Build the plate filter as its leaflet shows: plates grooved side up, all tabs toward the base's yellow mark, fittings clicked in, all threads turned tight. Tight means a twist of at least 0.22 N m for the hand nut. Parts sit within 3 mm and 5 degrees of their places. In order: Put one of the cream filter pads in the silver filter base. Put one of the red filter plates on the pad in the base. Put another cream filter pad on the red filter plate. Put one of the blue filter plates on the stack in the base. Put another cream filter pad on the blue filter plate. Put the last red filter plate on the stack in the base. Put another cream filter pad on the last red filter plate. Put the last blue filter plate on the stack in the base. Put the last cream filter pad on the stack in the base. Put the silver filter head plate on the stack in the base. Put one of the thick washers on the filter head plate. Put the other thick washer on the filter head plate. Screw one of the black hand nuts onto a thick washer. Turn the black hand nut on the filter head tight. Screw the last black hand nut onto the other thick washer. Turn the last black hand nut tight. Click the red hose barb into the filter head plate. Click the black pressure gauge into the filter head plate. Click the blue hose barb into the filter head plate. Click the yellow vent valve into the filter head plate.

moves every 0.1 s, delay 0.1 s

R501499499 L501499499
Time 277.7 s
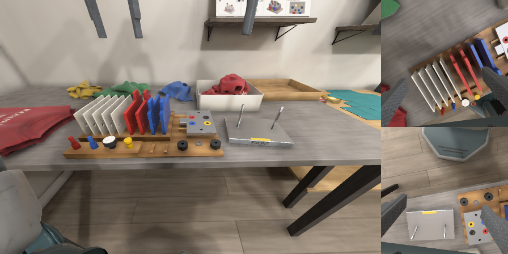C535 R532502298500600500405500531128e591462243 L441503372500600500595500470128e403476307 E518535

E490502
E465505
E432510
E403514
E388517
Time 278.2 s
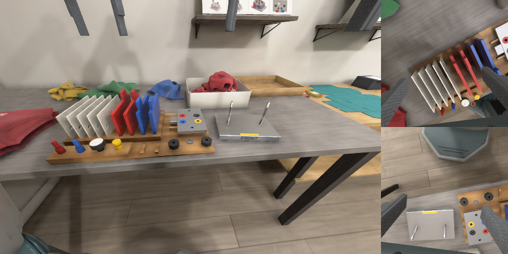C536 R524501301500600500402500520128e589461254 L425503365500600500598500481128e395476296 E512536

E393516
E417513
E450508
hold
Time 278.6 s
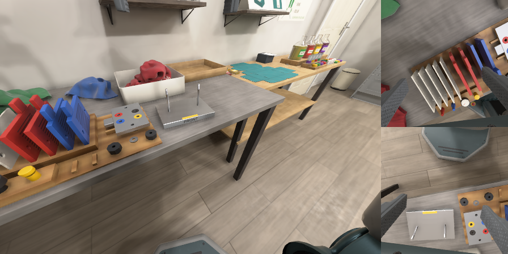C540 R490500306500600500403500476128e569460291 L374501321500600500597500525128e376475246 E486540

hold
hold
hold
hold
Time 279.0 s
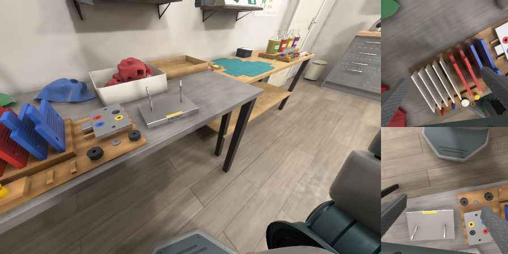C540 R484500305500600500405500468128e564460297 L367501311500600500595500533128e375474236 E482541

hold
L501498499
R501497499 L501496499
R501493499e500494501 L501492499e500493501
R501488499e500488501 L502487499e500488501
R502482499e500482501 L502482499e499482501
R502478499e500478501 L502478499e499478501
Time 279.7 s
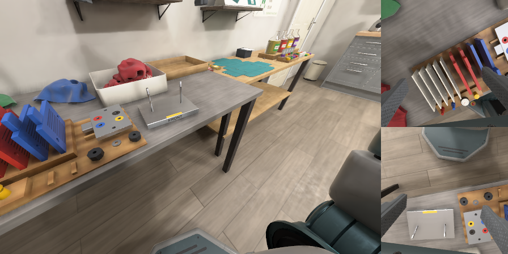C540 R484500305500600500405500468128e564460297 L367501310500600500595500533128e375474236 E482541

R502473499e500475501 L501473499e500475502
R501469499e498473501 L501468499e502472503
R501466499e497472501 L501465499e503471505
R501467499e498472501 L502466499e503471504
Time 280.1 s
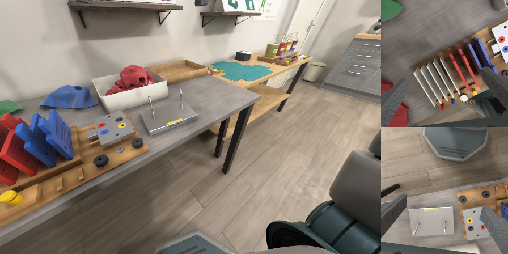C540 R484499305500600500405500468128e564460297 L367501310500600500595500533128e375474236 E482541

R501468499e498472501 L502468499e502471504
R501470499e499473501 L502470499e501472503
R501472499e500473502 L501472499e500473502
R502473499e500473502 L501472499e500473502
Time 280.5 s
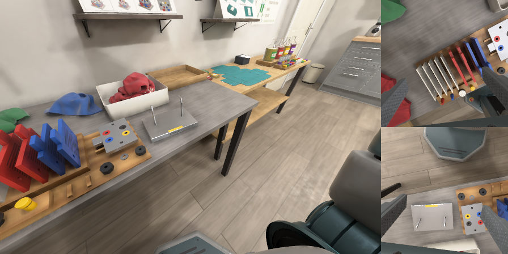C540 R484498305500600500405500468128e563460297 L367499310500600500595500533128e376474237 E482541

R502472500e500473502 L501471499e500473502
R502472500e500473501 L501471499e500473502
R501471499e499473501 L502470499e500473503
R501472499e499473501 L502472499e500473502
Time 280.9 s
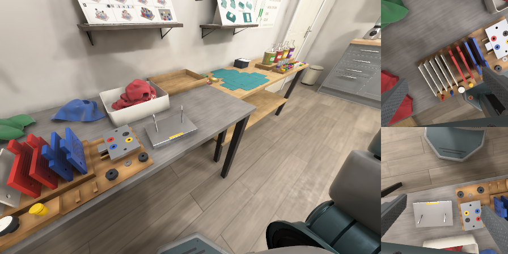C540 R484498305500600500405500468128e563460297 L367499310500600500595500533128e376474237 E482541

R501473499e499473502 L502472499e500473502
R502472499e499473502 L501471499e500473502
R502472499e500473502 L501471499e500473502
R502472499e500473501 L501472500e500473502
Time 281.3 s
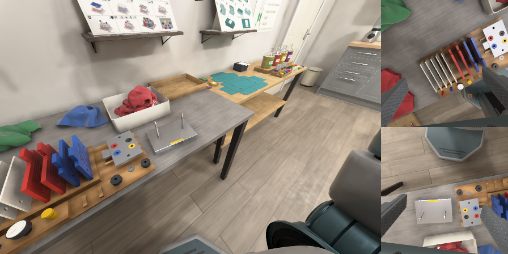C540 R484498305500600500405500468128e563460297 L367499310500600500595500533128e376474237 E482541

R502471499e499473501 L502471500e501473503
R501472499e499473501 L502471499e501473502
R501472499e499473502 L502472499e500473502
R501472499e499473502 L502472499e500473502
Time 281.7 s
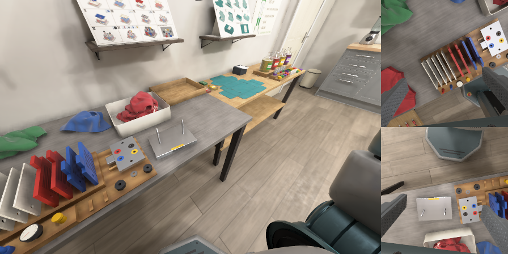C540 R484498305500600500405500468128e563460297 L367499310500600500595500533128e376474237 E482541

R502473499e500473502 L501472499e499473502
R502472499e500473501 L501471499e500473502
R502472499e500473501 L502471499e500473502
R502472499e499473501 L502471499e500473502
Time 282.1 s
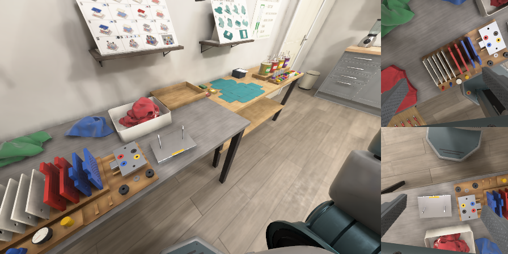C540 R484498305500600500405500468128e564460297 L367499310500600500595500533128e376474237 E482541

R501471499e499473501 L502471499e501472502
R501472499e499473502 L502472499e500473502
R501471499e499473502 L502471499e501472503
R502472499e499473502 L502471499e500473502
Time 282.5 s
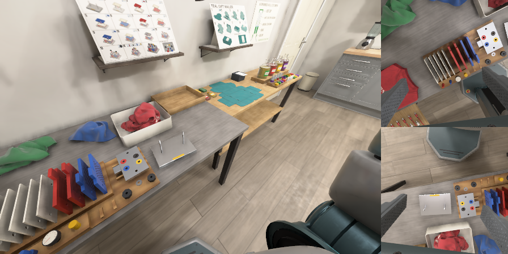C540 R484498305500600500405500468128e563460297 L367499310500600500595500533128e376474237 E482541

R502471500e499473501 L501471499e501473503
R502473500e500473501 L501472499e500474502
R502474499e500473502 L501473499e499474502
R502476499e501473502 L502476499e498474500
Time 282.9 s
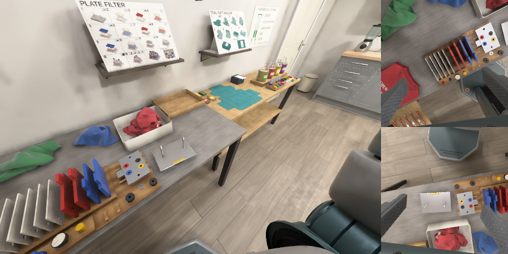C540 R484498305500600500405500468128e563460297 L367499310500600500595500533128e376474237 E482541

R502479499e501475503 L502479499e497476500
R501484499e501481502 L502484499e498482500
R501489499e500488502 L502488499e499489502
hold
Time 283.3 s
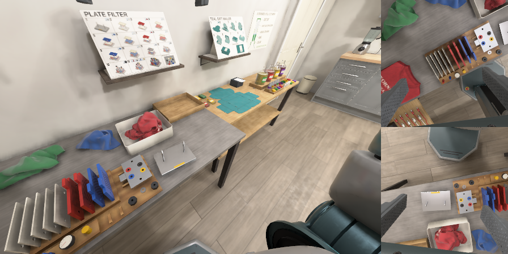C540 R484500305500600500405500468128e564460297 L367501310500600500595500533128e375474236 E482541

hold
hold
hold
hold
B496500504
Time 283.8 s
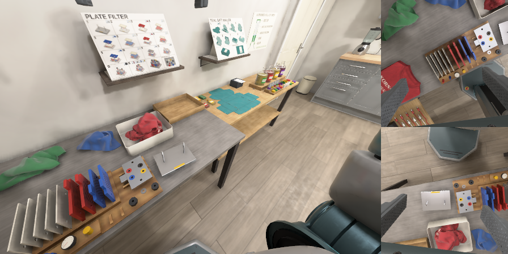C540 R484500305500600500405500468128e564460297 L367501310500600500595500533128e375474236 E482541

R502499499 B487502513
B475503525
L501497493 B464504537
B454504548
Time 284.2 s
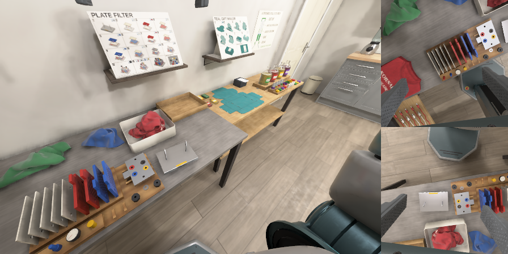C541 R484500305500600499405500468128e564459294 L367501310500600499595500533128e375474233 E482541

B445505557
B438505563
B435505567
B433504569
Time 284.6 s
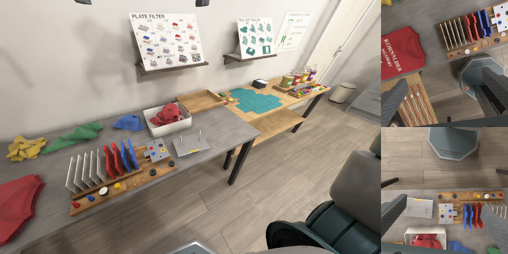C540 R484500305500600500405500468128e565460296 L367501310500600500595500533128e375474235 E482541

B433504569
B436504567
B441505562
B448504554
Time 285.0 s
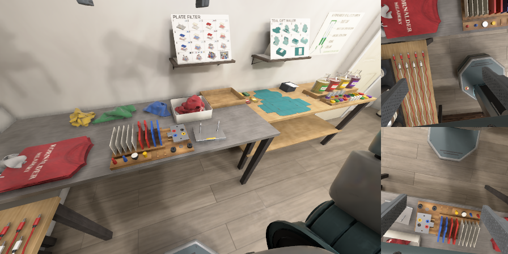C540 R484500305501600500405500468128e565460297 L367501310500600500595500533128e375474236 E482541

B457504545
B467503535
B479503523
B490501510
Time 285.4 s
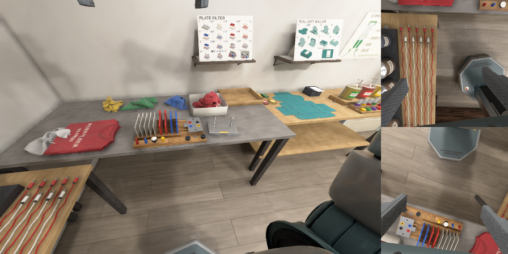C540 R484500306501600500405501468128e564460299 L367501311500600500595500533128e375474238 E482541

hold
hold
hold
hold
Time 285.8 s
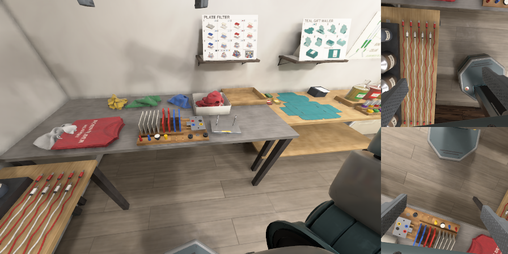C540 R484500306500600500405500468128e564460297 L367501311500600500595500533128e375474236 E482541

hold
R502499497 L502498497
L501500501
L500501504501500501500
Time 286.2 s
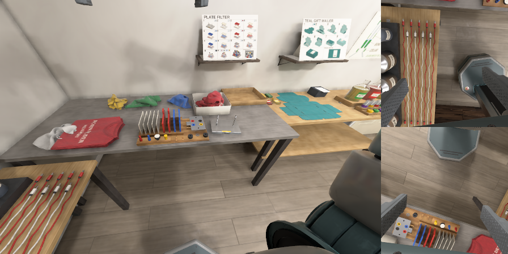C540 R484500305500600500405500468128e564460297 L367501310500600500595500533128e375474236 E482541

L498500504502500501500
L496499503504501502500
L493499502505501502500
L491499504506501503500
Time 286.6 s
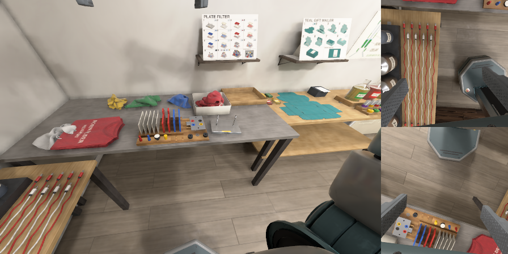C540 R484500305500600500405500468128e564460297 L366501311499600502595500532128e375474235 E482541

L488499507507502504500e498500494
L486499509508502505500e498499492
L484499511509502505500e498500490
L482498511510503506500e496501488
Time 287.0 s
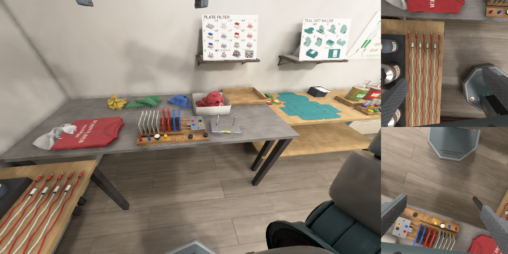C540 R484500305500600500405500468128e564460297 L362502314495599509595502531128e374475233 E482541

L480497511512503507500e495501486
L477496512513504508500e493503485
L475494513514504509500e493503484
L474492515514505510500e493504484
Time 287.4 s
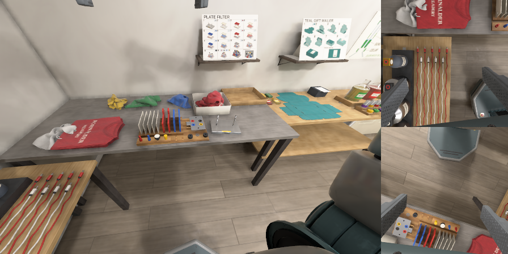C540 R484500305500600500405500468128e564460297 L355501317489597521596505528128e372475228 E482541

L472490516515505511500e492504483
L471488516516506512500e491505481
L470486515516507513500e491506479
L470484515517508515500e491506478
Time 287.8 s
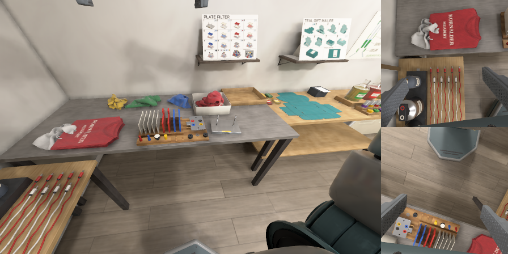C540 R484500305500600500405500468128e564460297 L346499323480591537596512524128e370476222 E482541

L470481515517509516500e491507477
L470479515518509518500e490508476
L471476514518510518500e489510476
L474473513518511520500e489511475
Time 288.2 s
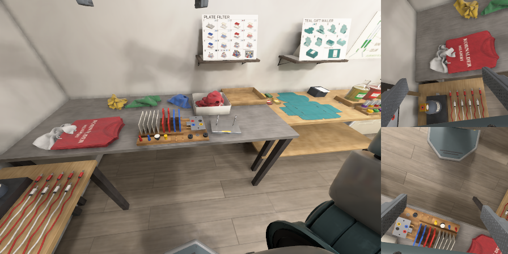C540 R484500305500600500405500468128e564460297 L335494328470578555595525518128e367478215 E482541

L477471512518512521500e489512475
L480468511519512522500e489513474
L484466509519513523500e488515474
L490465507519514524500e488516474
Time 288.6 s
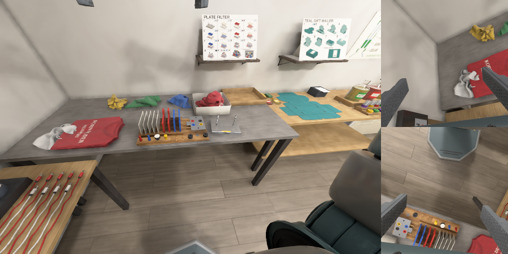C540 R484500306500600500405500468128e564460297 L326485332462557573589543513128e364482206 E482541

L496464505519514526500e488518474
L503463503519515527500e488519475
L510462501520515528500e488520476
L517463497520516528500e487522476
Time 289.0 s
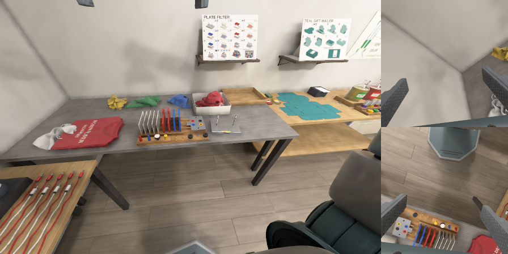C540 R484500306500600500405500468128e564460297 L323474335463529588576564511128e360487198 E482541

L524463493521517529500e487524476
L529466488521517530500e486527476
L532469481522516532500e485530477
L533473474523515535500e483536476
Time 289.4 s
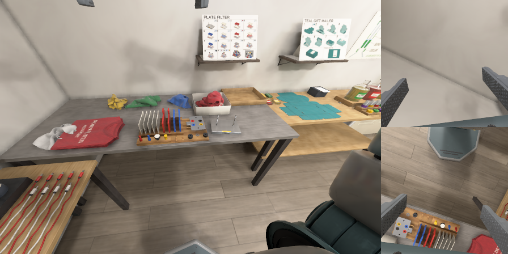C540 R484500306500600500405500468128e564460297 L329463334475498597554583515128e356494189 E482541

L531480465524513538500e481543476
L523492459524510541500e479551477
L513506458522505542500e478557480
L503521462520501542500
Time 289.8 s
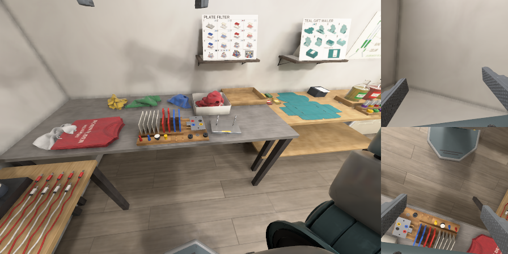C540 R484500306500600500405500468128e564460297 L338455324497468595520593532128e351507181 E482541

L496533471517497540500
L492543481514494538500
L492551492512493536500e480561507
L496557501510493535500e482560512
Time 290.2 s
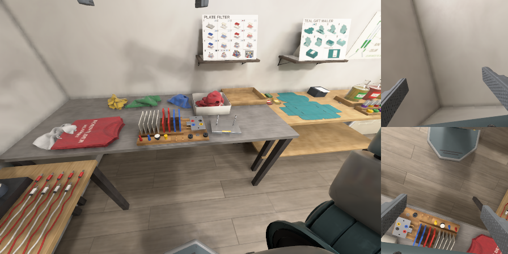C540 R484500306500600500405500468128e564460298 L338464313514452587477584550128e344527177 E482541

L502562510508493535500e483559519
L510566518507494536500e484557525
L520569525507496536500e487555531
L530571531507498537500e488552536
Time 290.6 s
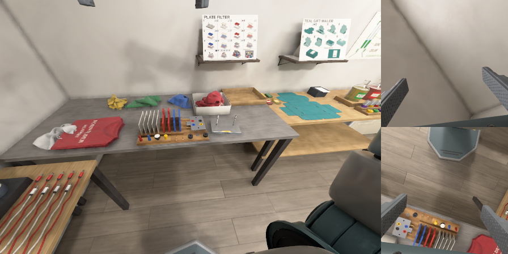C540 R484500306500600500405500468128e565460298 L337484315527452583443562554128e338546182 E482541

L538573536506500537500e490548541
L546573539506502538500e493545544
L554573542506504538500e495540548
L561572544507506539500e497534552
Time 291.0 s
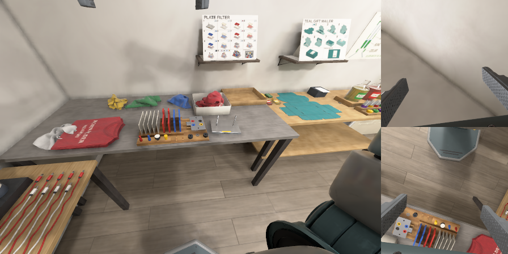C540 R484500306500600500405500468128e565460297 L347508326544461581423529556128e335562194 E482541

L565571545507507540500e499528556
L568570544508508541500e501522558
L569569542508510541500e503517559
L570567540508511541500e505512559
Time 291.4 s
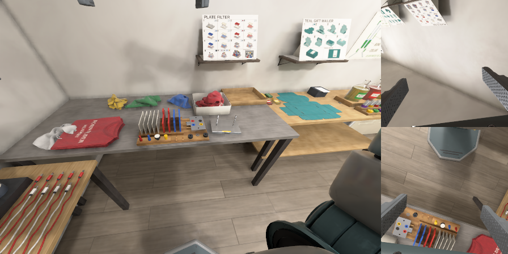C540 R484500306500600500405500468128e565460297 L366531341563478575423489562128e334573211 E482541

L569566537509512541500e507507559
L567564535509513541500
L563562533510514542500
L559559530510514542500
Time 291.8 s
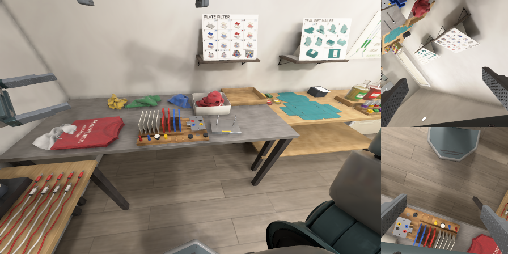C540 R484500305500600500405500468128e565460297 L388553354576504564445451568128e336576230 E482541

L553556529510514541500e514490555
L547552527510514540500
L541548525511515540500
L535544524511515540500
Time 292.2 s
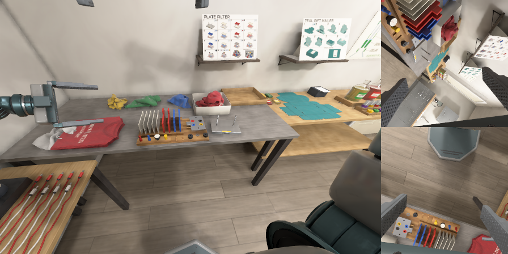C540 R484500305500600500405500468128e564460297 L406572365578533554485427567128e340575248 E482541

L530539523510515539500
L524534523510514538500e520479544
L518529523510514537500e521477542
L513524523510513536500e521476538
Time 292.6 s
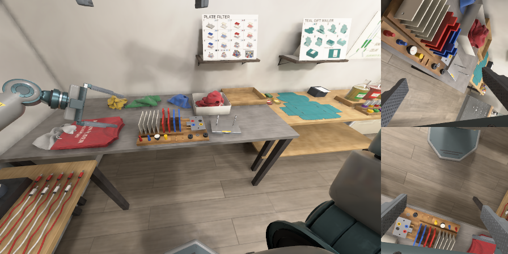C540 R484500305500600500405500468128e564460297 L416586372566559546530423556128e346569264 E482541

L509519522509513535500e521475535
L505514522509512533500
L502510521509511532500
L500505521508510530500
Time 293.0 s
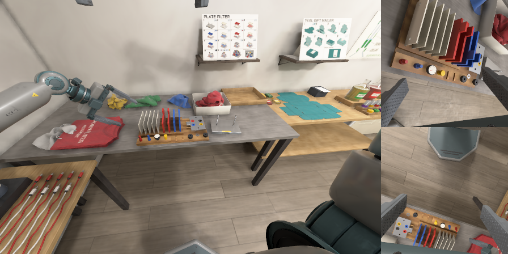C540 R484500305500600500405500468128e564460296 L419593380546577545565437541128e352561275 E482541

L499501520508509529500
L498498519507509527500
L497495518507508525500
L496493516506507523500
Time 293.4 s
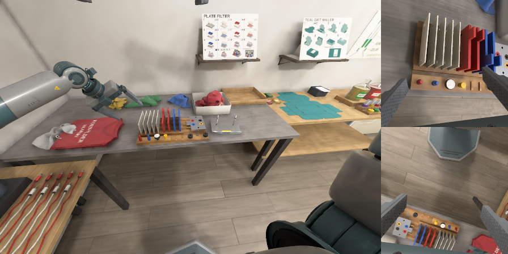C540 R484499305500600500405500468128e564460296 L419595387525584548587459528128e359554283 E482541

L496491515506506521500
L496491513505506519500
L497490512505505517500
L497491510504504515500
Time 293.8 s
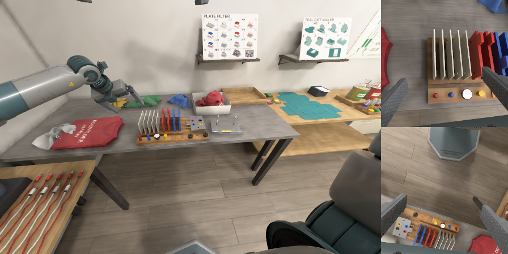C540 R484499305500600500405500468128e564460296 L417593392508585552596480519128e364548288 E482541

L498490509504503513500
L498492507503502511500
L499493505502502508500
L499494503502501506500
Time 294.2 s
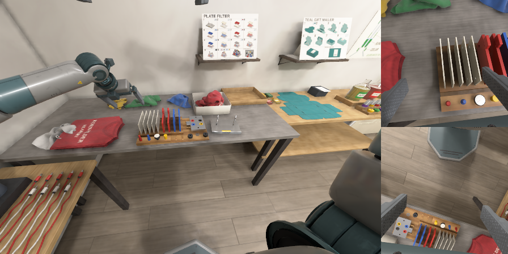C540 R484499305500600500405500468128e564460296 L416590396497583555599495514128e367544291 E482541

L500496501501501503500
hold
hold
hold
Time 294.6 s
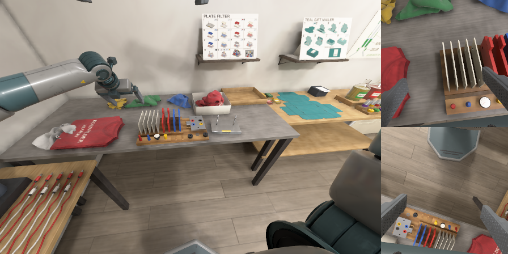C540 R484499305500600500405500468128e564460296 L416589397493582556599500512128e368543292 E482541

hold
hold
hold
L501498498
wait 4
R500499500500501500500
R499499503500503501500
R497499508499506502500e498502511
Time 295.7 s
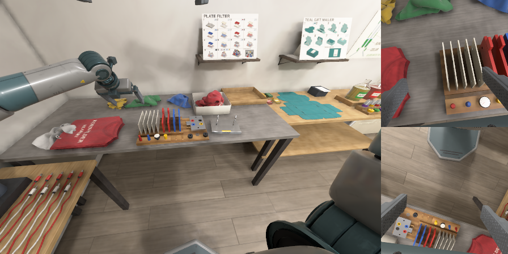C540 R484499305500600500405500468128e564460296 L416589397493582556599500512128e368543292 E482541

R495500514498509503500e498505517
R492500522497514505500e498509523
R490502529497518506500e497514528
R488502537496523507500e496517532
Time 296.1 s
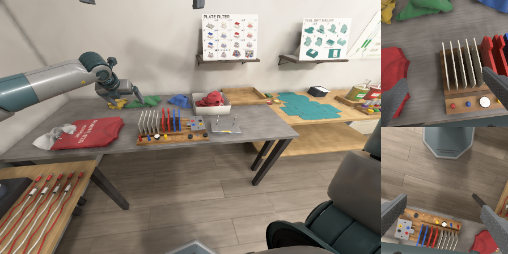C540 R482500309497600498403497477128e563461300 L416589397493582556599500512128e368543292 E482541

R486504543494527508500e495521536
R486506550493531508500e495525540
R486510557491535508500e495529543
R487513564489539508500e495533546
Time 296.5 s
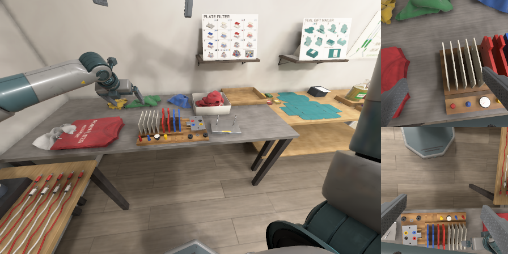C540 R478501323488599494401489505128e562467310 L416589397493582556599500512128e368543292 E482541

R488518570488542508500e496538547
R491524575486546507500e497542547
R494530579484548506500e497546547
R498537583482550505500e498550546
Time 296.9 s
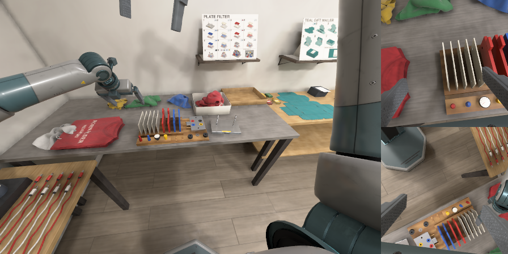C540 R473506345476596489415485551128e561478325 L416589396493582556599500512128e368543292 E482541

R502544584481552504500e498553544
R507551585480553503500e500555541
R513558584479554501500e500557538
R518564581478553500500e501558535
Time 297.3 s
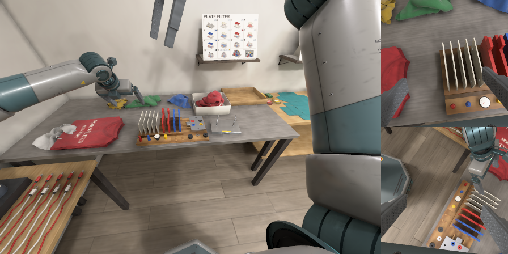C540 R473520372464592486458498591128e561494339 L416589396493582556599500512128e368543292 E482541

R522570576478552499500e501557532
R526573571478551498500e502557528
R530575564478549496500e501555523
R533575557479547496500e502553521
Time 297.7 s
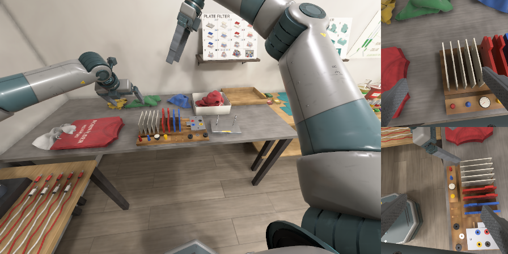C541 R479542398457589486515523596128e562513349 L416589396493582556599500512128e368543291 E482541

R534575549480544495500e502550517
R534571542482540495500e502546513
R534566535484536494500e501543510
R532559527486531494500 L500499499
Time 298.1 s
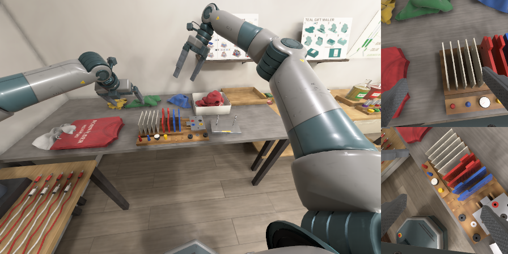C541 R489566416455588487560541569128e564529354 L416589396493582556599500512128e368543291 E482541

R528551520488526495500
R523542515490522496500
R519532511493517497500
R513522506496511498500
